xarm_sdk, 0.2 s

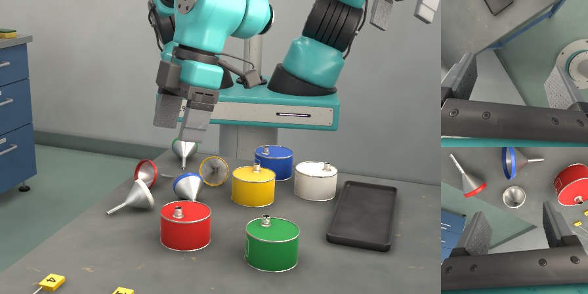R 782 -58 126, 15 -20 -97, 77 64 -1, 71. L 506 299 275, 43 -21 -88, -76 -60 -24, 94. Camera 1622 102 382, -94 -11 -32, -12 99 3
right.set_servo_cartesian([781.7, -57.8, 126.1, -179.2, 14.4, 129.9])
right.set_gripper_position(642)
left.set_servo_cartesian([506.0, 299.1, 274.8, -165.0, -24.8, -58.1])
left.set_gripper_position(850)

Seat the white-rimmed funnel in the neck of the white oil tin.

right.set_servo_cartesian([781.7, -57.8, 126.0, -179.2, 14.4, 129.9])
left.set_servo_cartesian([506.1, 304.1, 276.8, -173.2, -28.1, -39.4])
